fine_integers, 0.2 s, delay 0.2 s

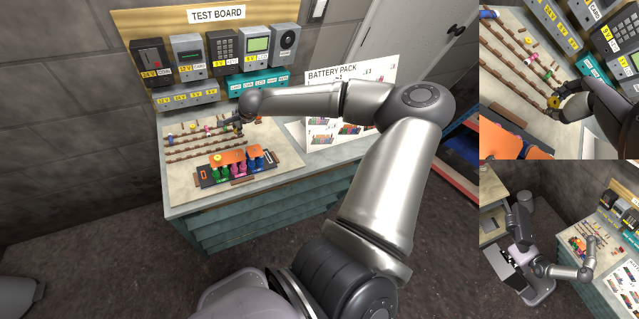R 546 -227 953, 0 2 -100, 98 -20 0, 17, tips 13 23 104, 20 54 105, 6 52 105, -8 36 47. Base. Head -25 52. Camera 119 -34 1384, 56 -26 -79, -42 -91 0
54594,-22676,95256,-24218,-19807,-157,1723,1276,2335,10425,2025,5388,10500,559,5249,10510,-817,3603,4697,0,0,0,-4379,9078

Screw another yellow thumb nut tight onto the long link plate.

47356,-19266,96605,-19961,-23919,-243,249,1377,3230,10222,1937,4901,10354,536,4871,10345,-818,3623,4765,0,-1,0,-4379,9076
